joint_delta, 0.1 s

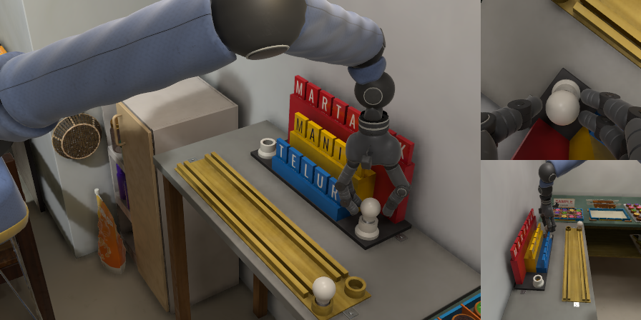R joints -34 124 14 98 -65 17 9, 673 -697 85, -2 -13 -99, -31 94 -11, 48, tips 0 -35 177, 15 35 179, -15 34 179. Torso joints 571. Camera -241 -1166 841, 61 57 -54, 68 -73 0

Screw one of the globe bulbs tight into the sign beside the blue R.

R532500461524544484271501t500500500i500499500m500500500
